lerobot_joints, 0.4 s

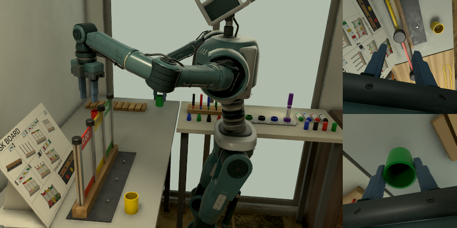R joints 94 87 -121 103 -96 64 -49, 348 -480 85, 1 -1 -100, 92 -40 1, 47. L joints 108 55 -90 84 -81 106 -92, 493 344 369, 0 0 -100, -84 54 0, 44. Torso joints 478. Base. Camera 136 1433 763, 7 -93 -37, -100 -9 3
{"right_j1.pos": 94.4, "right_j2.pos": 87.2, "right_j3.pos": -120.7, "right_j4.pos": 102.8, "right_j5.pos": -96.4, "right_j6.pos": 64.1, "right_j7.pos": -49.3, "right_grip.pos": 43, "left_j1.pos": 108.0, "left_j2.pos": 55.1, "left_j3.pos": -90.0, "left_j4.pos": 84.1, "left_j5.pos": -81.1, "left_j6.pos": 105.7, "left_j7.pos": -92.2, "left_grip.pos": 40, "t1.pos": 477.9, "forward.pos": 0.0, "left.pos": 0.0, "turn_left.pos": 0.0}

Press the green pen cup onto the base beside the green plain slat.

{"right_j1.pos": 93.5, "right_j2.pos": 76.8, "right_j3.pos": -120.6, "right_j4.pos": 115.5, "right_j5.pos": -102.0, "right_j6.pos": 64.8, "right_j7.pos": -51.5, "right_grip.pos": 34, "left_j1.pos": 107.7, "left_j2.pos": 55.3, "left_j3.pos": -90.1, "left_j4.pos": 84.4, "left_j5.pos": -81.2, "left_j6.pos": 105.3, "left_j7.pos": -92.2, "left_grip.pos": 40, "t1.pos": 481.3, "forward.pos": 0.0, "left.pos": 0.0, "turn_left.pos": 0.0}
